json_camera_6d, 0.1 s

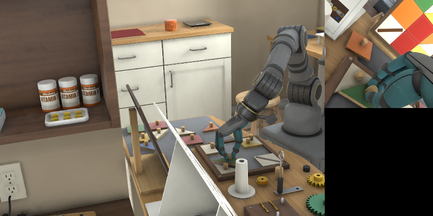R 184 129 1098, 6 93 35, -100 8 -3, 5, tips 13 29 104, 20 47 105, 5 45 105. Base. Camera 568, -7 -93 -35
{"arm": {"position": [0.184, 0.129, 1.098], "rotation": [0.054, 0.351, -0.935, -0.996, 0.080, -0.027], "gripper": 0.005, "thumb": [0.013, 0.029, 0.104], "index": [0.020, 0.047, 0.105], "middle": [0.005, 0.045, 0.105]}, "base": [0.000, 0.000, 0.000]}

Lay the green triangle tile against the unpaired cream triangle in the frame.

{"arm": {"position": [0.185, 0.129, 1.097], "rotation": [0.054, 0.365, -0.929, -0.998, 0.045, -0.041], "gripper": 0.000, "thumb": [0.013, 0.035, 0.102], "index": [0.019, 0.044, 0.104], "middle": [0.005, 0.042, 0.103]}, "base": [0.000, 0.000, 0.000]}
